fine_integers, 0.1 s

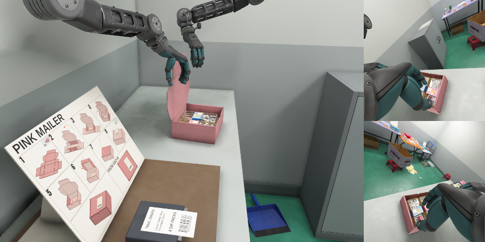R 132 -240 1067, 0 0 -100, -92 39 0, 41, tips 15 19 124, 21 75 125, 4 75 125, -13 76 122. L -10 51 1067, -1 -1 -100, 29 96 -1, 41, tips 15 -19 124, 21 -75 125, 4 -75 125, -12 -76 122. Base. Camera -695 817 1358, 60 -69 -40, -75 -66 1
13170,-23982,106693,17276,-26186,15,4131,1486,1898,12422,2083,7518,12507,445,7541,12527,-1280,7594,12163,-984,5079,106689,-4586,-30996,115,4053,1528,-1917,12427,2081,-7474,12532,409,-7465,12533,-1241,-7625,12204,0,0,0

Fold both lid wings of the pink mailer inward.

14677,-22669,107189,18990,-24889,1,4155,1498,1874,12423,2080,7524,12505,448,7547,12524,-1277,7600,12159,1099,5413,107171,-6723,-30502,153,4149,1537,-1918,12449,2079,-7439,12558,406,-7414,12514,-1244,-7675,12201,15,-16,0
